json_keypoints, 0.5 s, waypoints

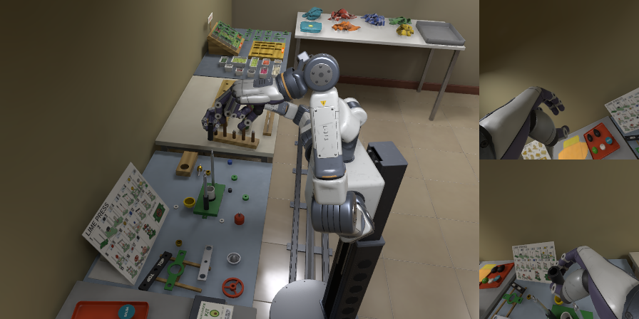R 481 -450 1139, 29 77 -56, 94 -32 5, 18, tips 16 30 124, 24 62 125, 7 64 125, -10 43 55, -22 42 51. L 451 262 1627, 42 -7 -91, -89 16 -42, 30, tips 15 -24 124, 24 -69 125, 6 -69 125, -10 -40 66, -21 -39 60. Base. Camera 523 991 2088, -10 -78 -62, -99 11 2
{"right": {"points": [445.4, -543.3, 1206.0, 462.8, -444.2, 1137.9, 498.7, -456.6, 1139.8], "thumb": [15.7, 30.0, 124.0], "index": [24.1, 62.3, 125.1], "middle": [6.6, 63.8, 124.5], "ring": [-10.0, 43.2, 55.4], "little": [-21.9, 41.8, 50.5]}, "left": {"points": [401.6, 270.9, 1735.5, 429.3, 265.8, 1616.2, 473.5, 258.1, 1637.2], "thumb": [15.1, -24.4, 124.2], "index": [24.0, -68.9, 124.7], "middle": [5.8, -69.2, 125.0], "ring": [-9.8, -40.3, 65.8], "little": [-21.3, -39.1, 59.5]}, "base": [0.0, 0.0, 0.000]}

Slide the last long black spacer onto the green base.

{"right": {"points": [443.8, -545.1, 1108.7, 465.9, -451.3, 1036.1, 488.2, -459.3, 1036.5], "thumb": [18.6, 56.1, 113.9], "index": [21.2, 50.0, 120.9], "middle": [5.8, 50.7, 118.6], "ring": [-10.4, 42.7, 55.5], "little": [-21.5, 41.8, 50.5]}, "left": {"points": [401.2, 269.3, 1735.6, 428.9, 264.3, 1616.4, 473.1, 256.5, 1637.3], "thumb": [15.0, -24.6, 124.2], "ring": [-9.8, -40.3, 65.9], "little": [-21.1, -39.3, 58.9]}, "base": [0.0, -0.2, 0.000]}
